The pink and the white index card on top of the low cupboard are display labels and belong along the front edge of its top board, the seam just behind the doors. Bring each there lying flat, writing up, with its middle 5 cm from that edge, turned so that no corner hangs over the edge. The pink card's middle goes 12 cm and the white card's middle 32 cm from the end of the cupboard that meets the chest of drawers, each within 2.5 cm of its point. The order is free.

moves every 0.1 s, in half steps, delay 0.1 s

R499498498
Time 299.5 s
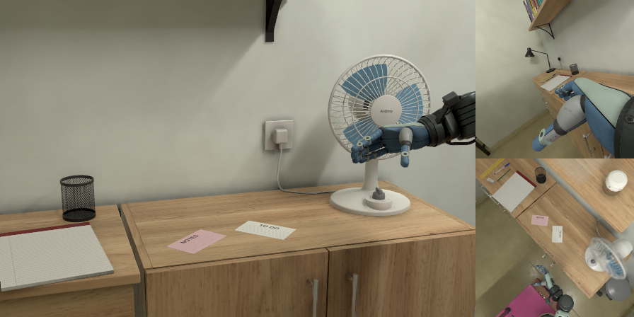C514 R569571534446546430419492557081t513490603i518589604m503590605r489590602l476588586e680509484

Rt506503501i500503499m500501500
Rt531522501i501508497m500508499r500503499
Rt548548489i503521488m500521494r499511496l498504498
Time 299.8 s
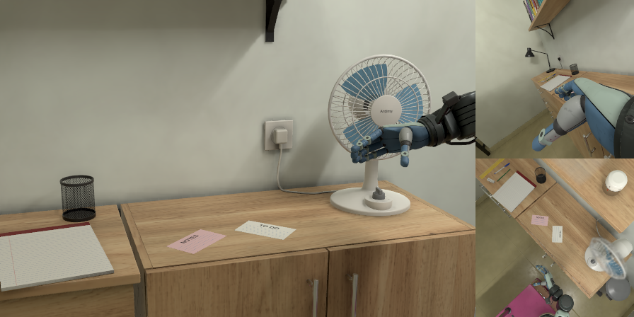C514 R569571534446546430419492557081t514490604i518590604m503590605r489590602l476588586e680509484

Rt542569472i504526481m500528489r497523487l495508494
Rt509574460i504522481m500525486r496526483l492513488
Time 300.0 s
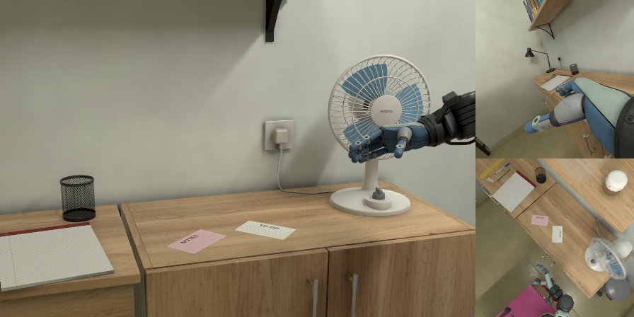C514 R569571534446546430419492557077t543509604i519598600m503599604r489594601l476589585e680509484

Rt489553469i502512488m500518487l492512488
Rt483528483i501504496m501508493l495506494
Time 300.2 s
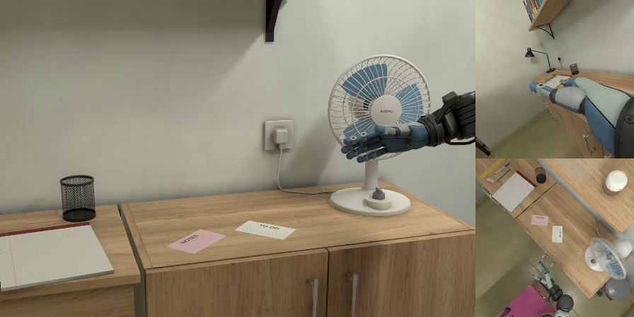C514 R569571534446546430419492557046t566558580i521614589m503618595r487612591l472594581e680509484

Rt492508495i499500500m500501499r500503497l498502497
Rt495495505i494480515m500477514r500492507l499499501
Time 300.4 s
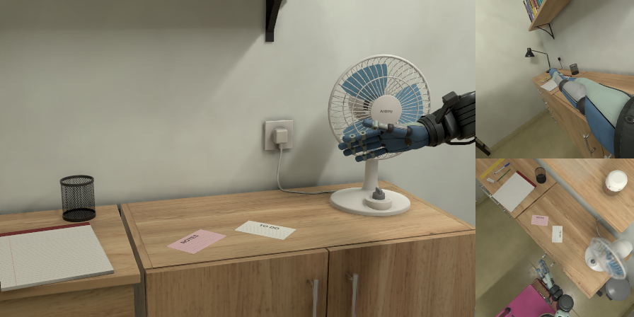C514 R569571534446546430419492557026t554583564i522617586m503627588r485620584l468600576e680509484

Rt493482510i492451523m499438513r502454518l502481510
Rt484470510i494433517m501418483r505422498l509448505
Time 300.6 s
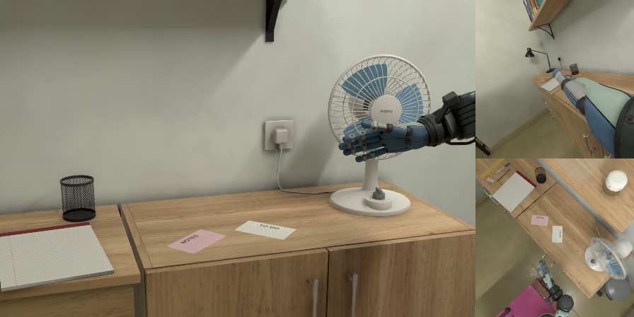C514 R569571534446546430419492557020t550584565i520613590m503620593r486619585l468599577e680509484

Rt475463501i498447505m502438460r506428464l513438480
Rt477469496i500472498m502473462r504461458l509457463
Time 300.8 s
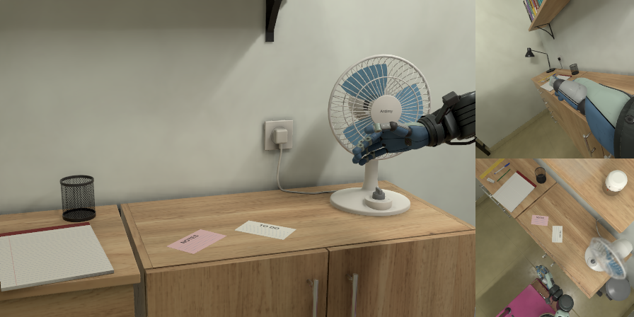C514 R569571534446546430419492557000t543569573i514573608m503563600r488572601l472575588e680509484

Rt484481496i500490498
Rt492491497r500499493
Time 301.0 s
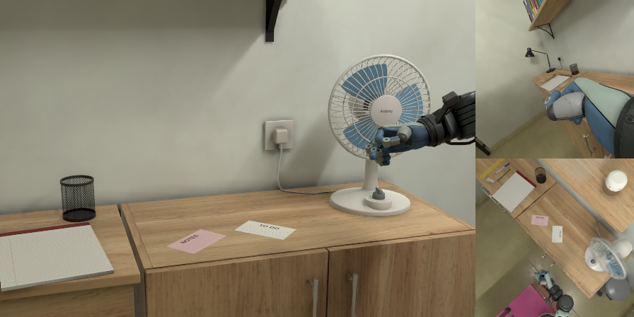C514 R569571534446546430419492557000t526546572i514547606m505537567r491534565l479533564e680509484

Rt497497498r500500495l501500496
R491500509504502500500t498498498i501496499
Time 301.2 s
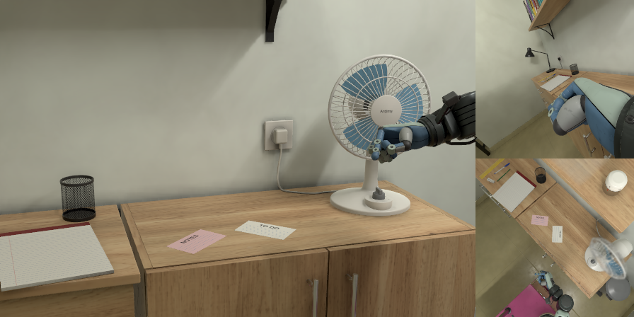C514 R569571534446546430419492557000t520539570i514544606m505537563r492533559l481532552e680509484

R477502525511506499500
R460506542514512497500
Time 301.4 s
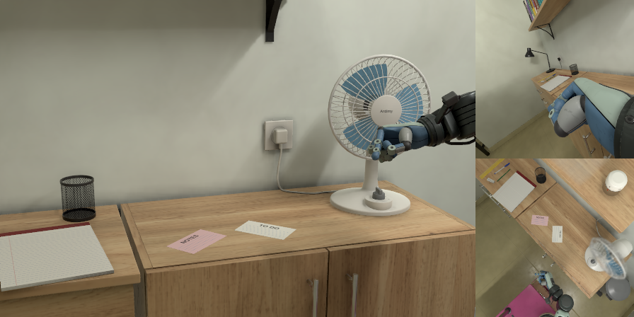C514 R568571535445547430419491558000t518538568i514543605m505536563r492534556l481532550e680509484

R450514556521516497500
R443522566525518497500
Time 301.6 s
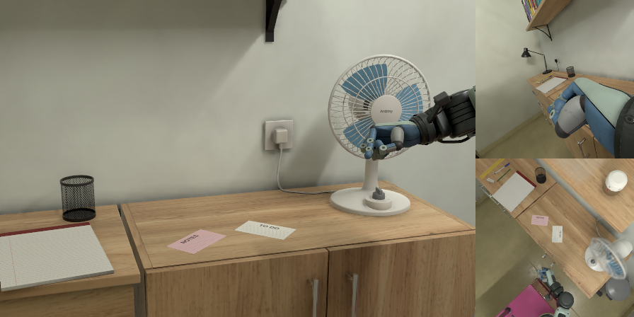C514 R565571538444550434420489559000t518537568i515541605m505536563r492534555l481532550e677508487

R440528572528520498500
R440534574528520498500
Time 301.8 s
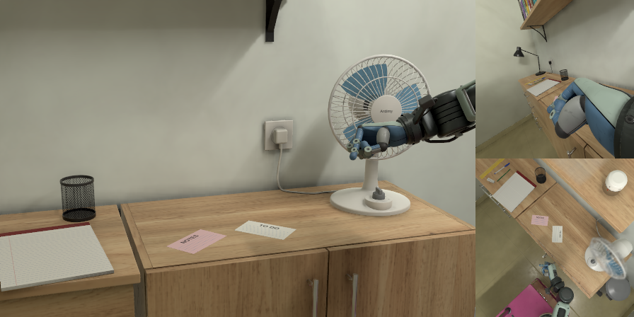C514 R558574547440557444425484564000t518537568i515541605m505536563r492534555l481532550e672508491

R442536573528520498500
R443540575528520498500
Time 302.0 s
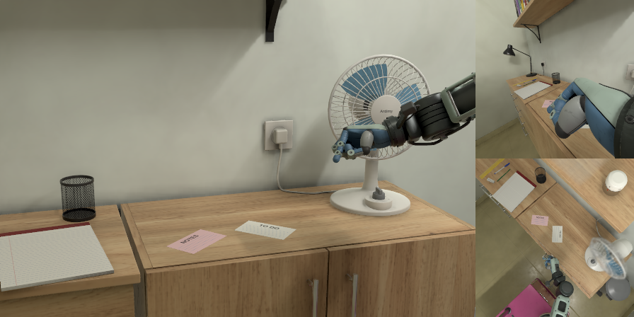C514 R551578556437563455429478567000t518537568i515541605m505536563r492534555l481532550e666507497

R443542575528520498500
R446546571528520498500
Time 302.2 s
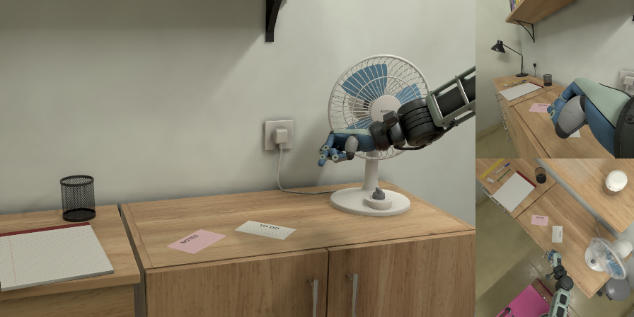C514 R545583564435568466434471570000t518537568i515541605m505536563r492534555l481532550e660508502

R447548573528522498500
R449550572528522498500
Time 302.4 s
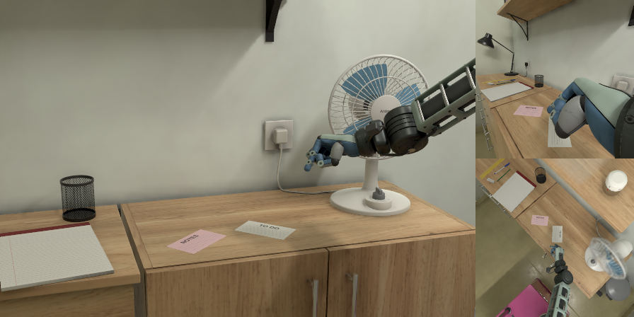C514 R539588573434571478439465571000t518537568i515541605m505536563r492534555l481532550e653508509

R450552571530520497500
R459544558526518498500
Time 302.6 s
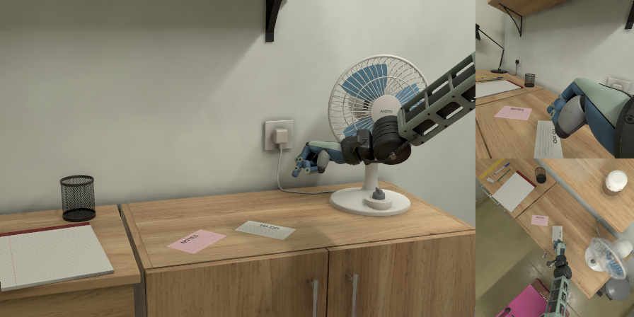C514 R533594581433574490444459572000t518537568i515541605m505536563r492534555l481532550e645510514

R473530540518512500500
R481522529513510500500
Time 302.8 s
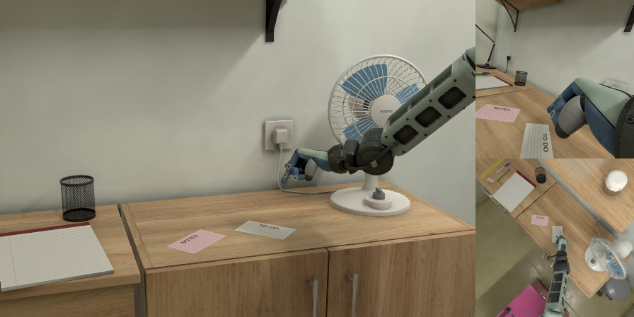C514 R528599588434575501448453571000t518537568i515541605m505536563r492534555l481532550e638513519

R482520527511508499500e445514493
R483522524511508499500e428518471
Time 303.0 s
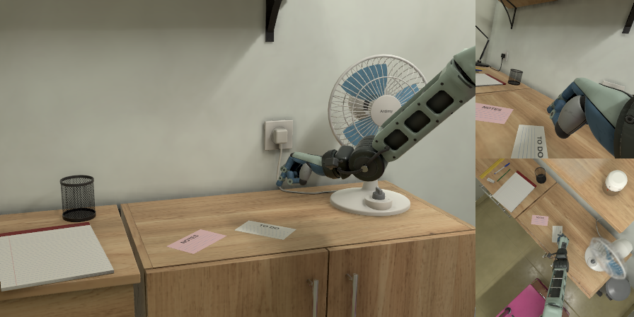C514 R526602592434575507450449570000t518537568i515541605m505536563r492534555l481532550e633514521

R482524522511508499500e414524456
R481524525511508499500e402534446
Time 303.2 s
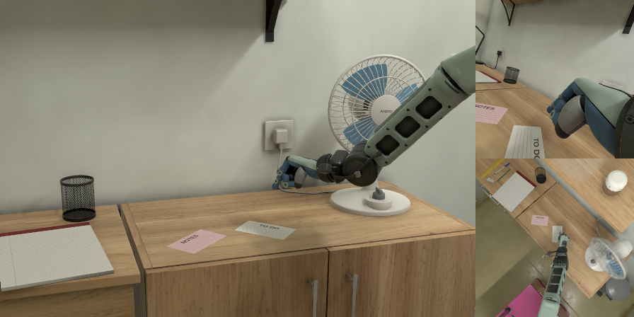C514 R524605595435575512452447569000t518537568i515541605m505536563r492534555l481532550e625516518

R479526526513508498500e389546437
R480526528513510498500e380560428
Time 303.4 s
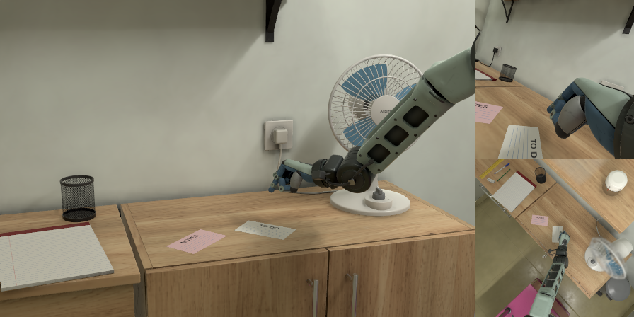C514 R522607597435575515453445569000t518537568i515541605m505536563r492534555l481532550e615519512

R481528529513510498500e369580419
R480530532513508500500e370598426
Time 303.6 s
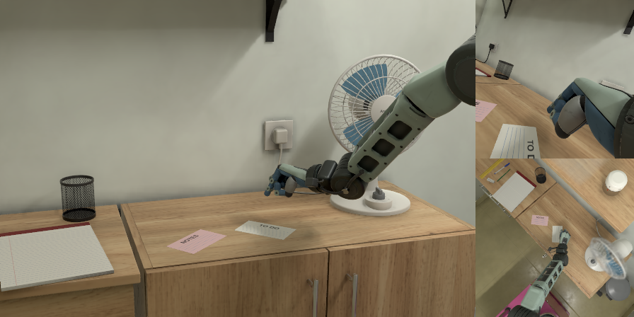C514 R520611601437574522455442568000t518537568i515541605m505536563r492534555l481532550e602526505

R477540536511508499500e365622435
R478540533507506501500e382622451
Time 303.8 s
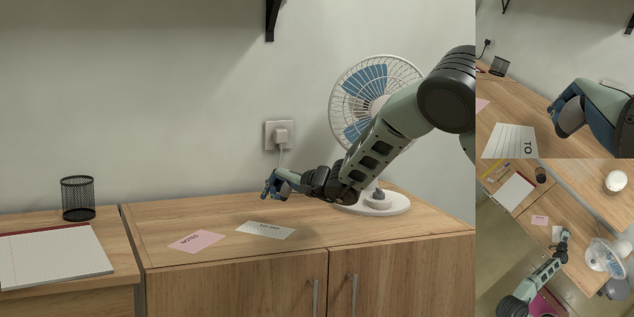C514 R517614605438573527457439566000t518537568i515541605m505536563r492534555l481532550e588536497

R484534526504502500500e421594476
R493522517e460554495
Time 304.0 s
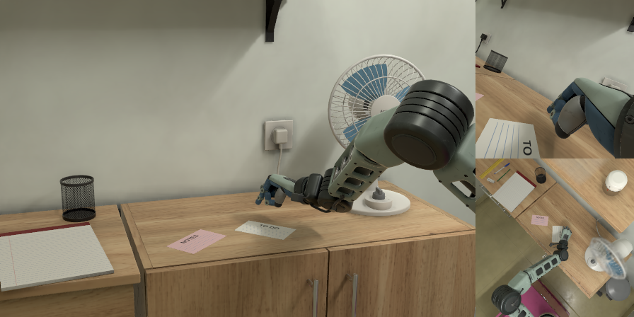C514 R515619609438573530458437565000t518537568i515541605m505536563r492534555l481532550e575549491

hold
hold
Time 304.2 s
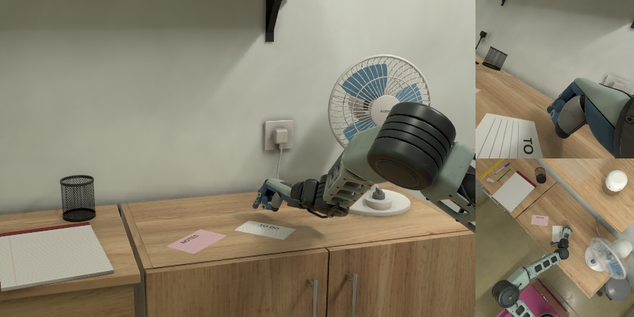C514 R514622611439573531458437565000t518537568i515541605m505536563r492534555l481532550e571555490

hold
R502498499
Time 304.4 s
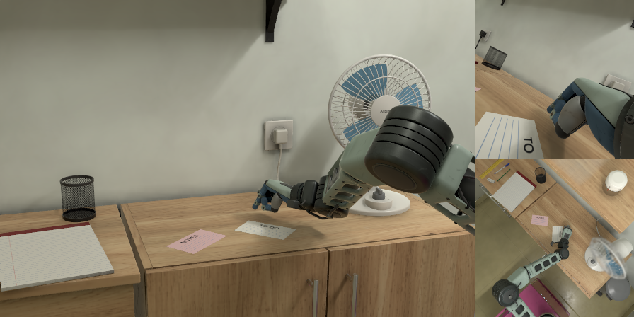C514 R513622611439572531458437565000t518537568i515541605m505536563r492534555l481532550e570556490

hold
R502496499
R504494498
hold
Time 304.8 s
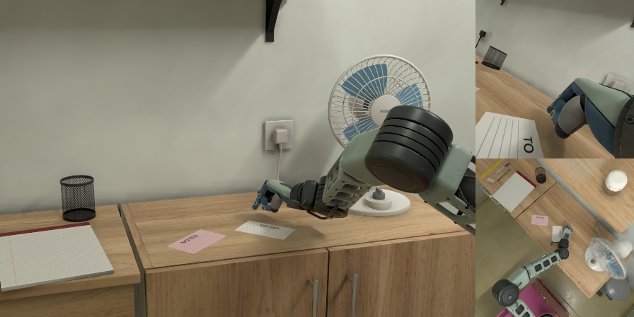C514 R514622611439572531458437565000t518537568i515541605m505536563r492534555l481532550e570556490

hold
hold
R502500499
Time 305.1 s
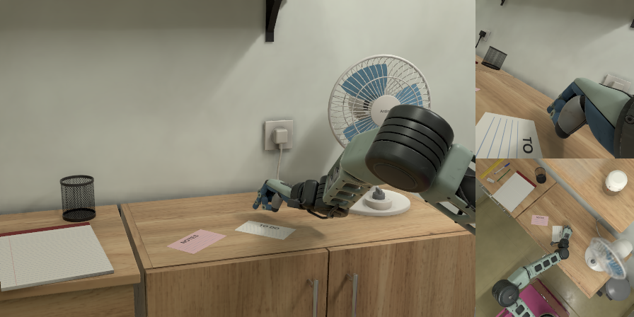C514 R514622611439572531458437565000t518537568i515541605m505536563r492534555l481532550e570556490

R503502501
R503506501e489516496
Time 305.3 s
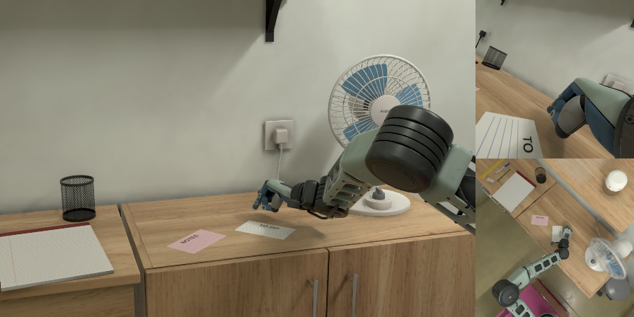C514 R514622611439572531458437565000t518537568i515541605m505536563r492534555l481532550e570556490

R502508499e485524492
R502508499e484526490
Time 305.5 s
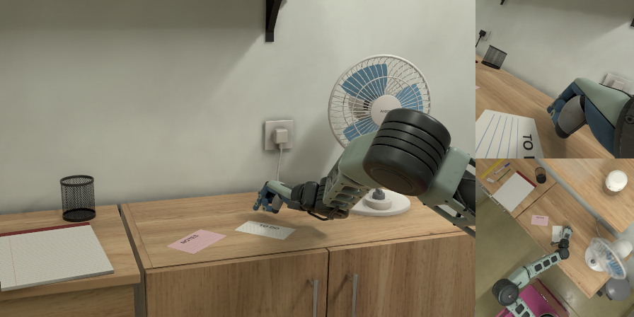C514 R514623611439573531458437565000t518537568i515541605m505536563r492534555l481532550e569557490

R503506501e484526490
R504508498e483528488
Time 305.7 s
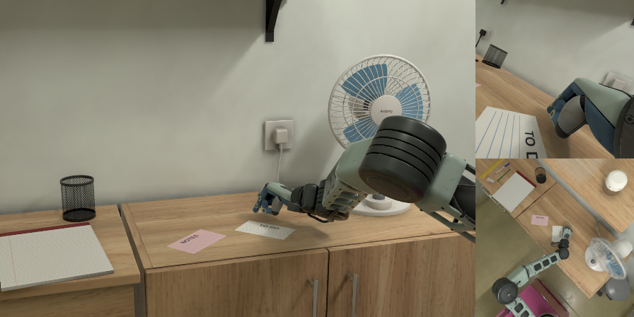C514 R514624611439572531458437565000t518537568i515541605m505536563r492534555l481532550e567560489

R503510496e483530488
R502508499e483530488
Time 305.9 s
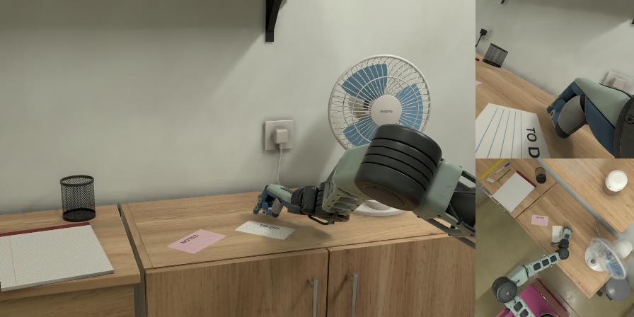C514 R514625611439573531458437565000t518537568i515541605m505536563r492534555l481532550e566563488

R502508499e481534489
R502508499e480538487
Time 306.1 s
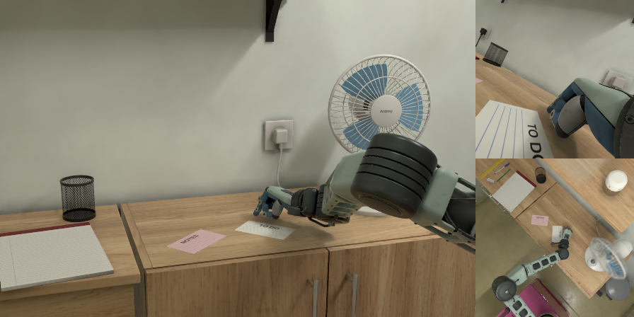C514 R514626611439572531458437565000t518537568i515541605m505536563r492534555l481532550e564566487

R502508499e480542486
R502510499e480544486
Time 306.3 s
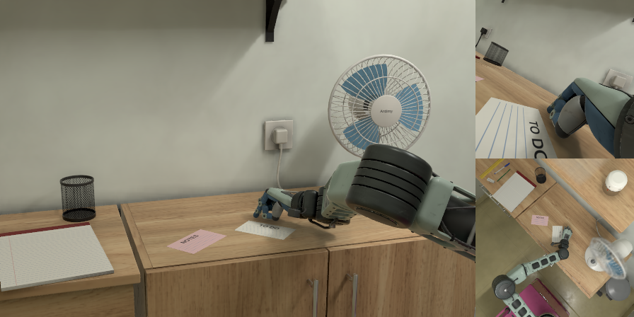C514 R514628611439572531458437565000t518537568i515541605m505536563r492534555l481532550e562570486

R502510499e480546486
R502510499e480550486
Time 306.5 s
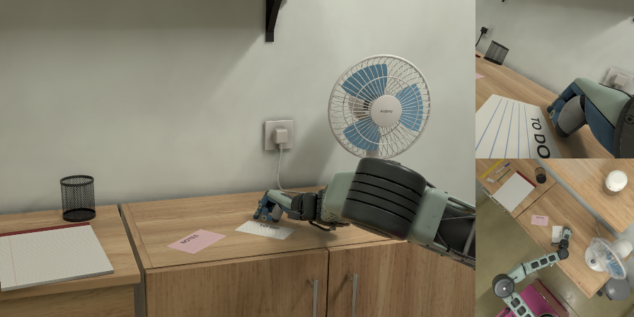C514 R514629611438572531458436565000t518537568i515541605m505536563r492534555l481532550e560575484

R502496499e507484505
Ri500498499
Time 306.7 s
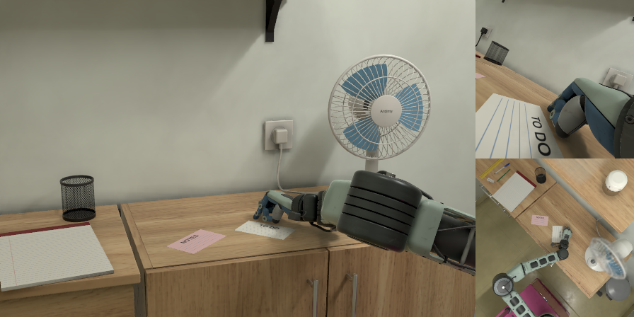C514 R514629611438572532458436565000t518537568i515543605m505536563r492534555l481532550e558579483

Ri500497499
Ri500499500
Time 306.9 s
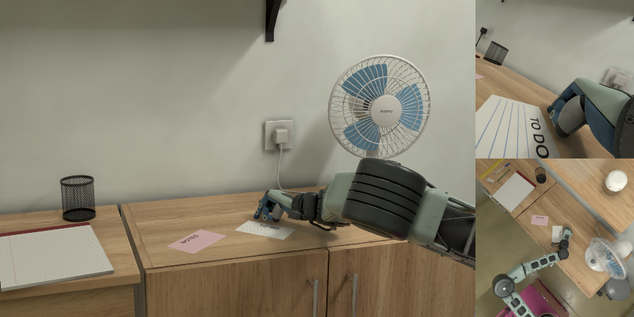C514 R514629611438572531458436565000t518537568i515541605m505536563r492534555l481532550e560575484

Ri500498499
Ri500499500
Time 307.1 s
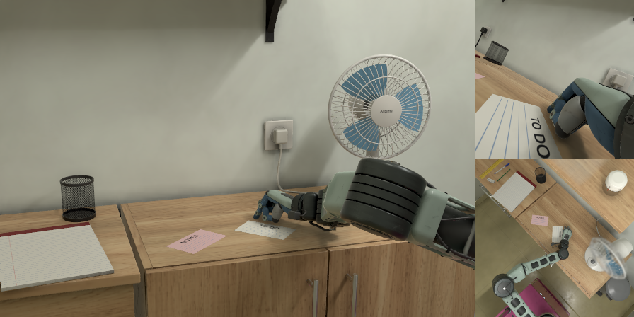C514 R514628611439572531458436565000t518537568i515541605m505536563r492534555l481532550e560575484

R500500496
R499502494i500501500e493516490
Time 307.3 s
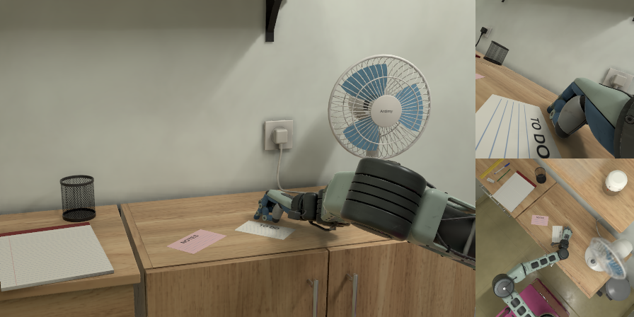C514 R514628611439572531458436565000t518537568i515540604m505536563r492534555l481532550e560575484

R493502486e489530478
R488502475e490538465
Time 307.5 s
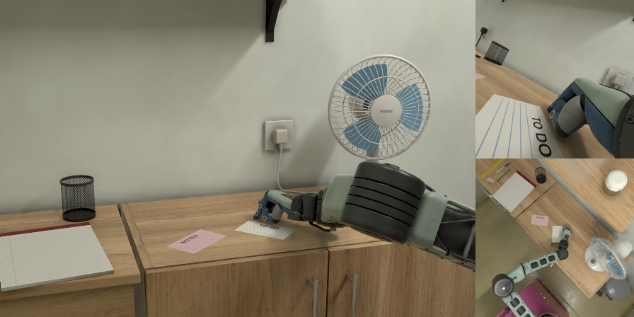C514 R514629611438572531458436565000t518537568i514541605m505536563r492534555l481532550e559576483

R486502467e490538458
R487502464e494536456
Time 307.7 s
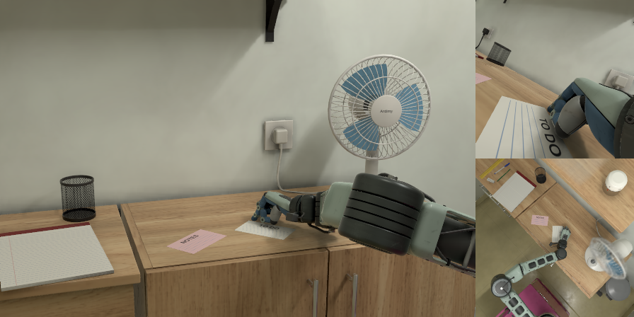C514 R513629608438572531458436565000t518537568i514541605m505536563r492534555l481532550e558580480

R487502464e497532457
R489502463e499528458
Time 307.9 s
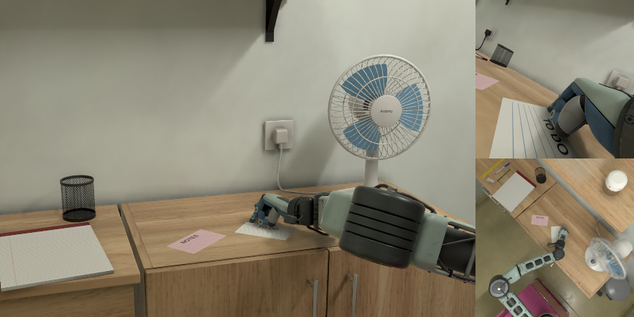C514 R511629604438572532458436565000t518537568i514541605m505536563r492534555l481532550e557583475

R493502463e500524460
R495502462i500499500e502522459
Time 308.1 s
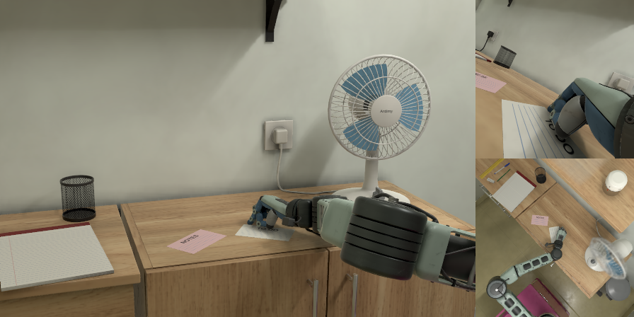C514 R510629601438572532458436565000t518537568i514542605m505536563r492534555l481532550e557586471

R498502463e505520460
R499502462i500498499e506518462
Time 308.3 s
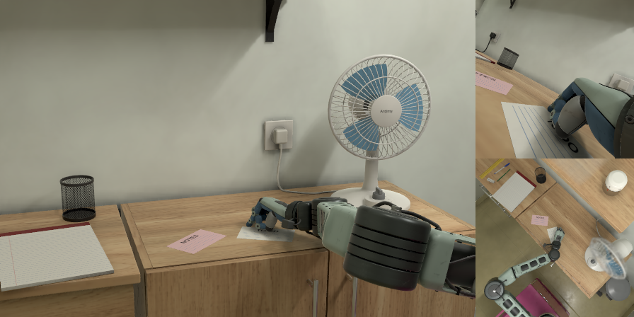C514 R510629597438572532458436565000t518537568i514543605m505536563r492534555l481532550e558588467

R502500463i500495498e507514463
R504500471i500495498e506510472
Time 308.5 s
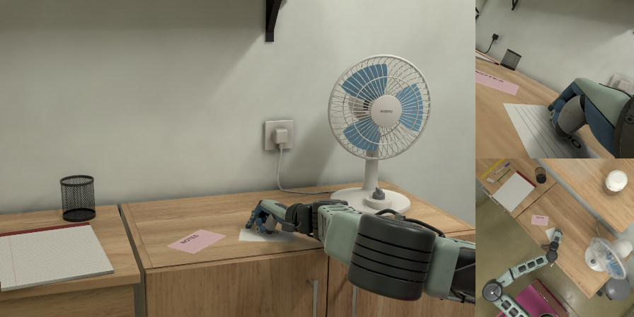C514 R510629593438572532458436565000t518537568i514545606m505536563r492534555l481532550e559590463

R504500480e504508480
R502500490i501494498
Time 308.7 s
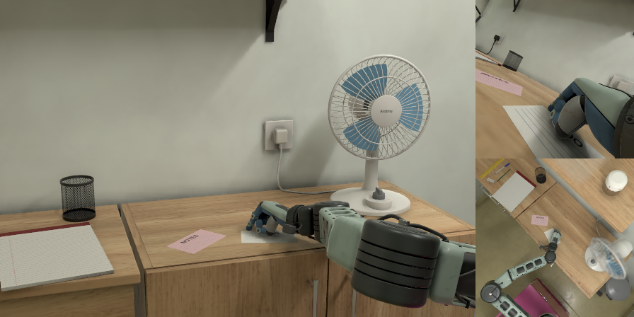C514 R510629591438572532458436565000t518537568i514545606m505536563r492534555l481532550e559591459

Ri501493498
Ri501492498
